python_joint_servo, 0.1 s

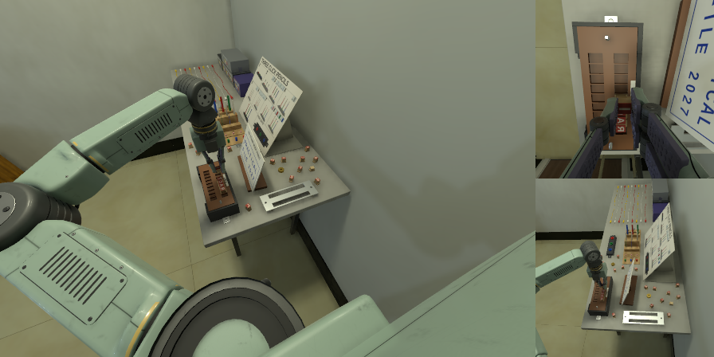R joints -47 99 80 106 79 95 -59, 704 -62 902, 2 -2 -100, -3 -100 2, 15. Torso joints 618. Base. Camera 228 -32 1346, 61 -27 -75, -41 -91 0
arm.servo_j([-0.822, 1.725, 1.398, 1.852, 1.380, 1.664, -1.029])
arm.gripper.move(0.015)
torso.move(0.618)
base.move(0.000, 0.000, 0.000)

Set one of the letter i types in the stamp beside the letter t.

arm.servo_j([-0.819, 1.708, 1.418, 1.842, 1.413, 1.650, -1.013])
arm.gripper.move(0.000)
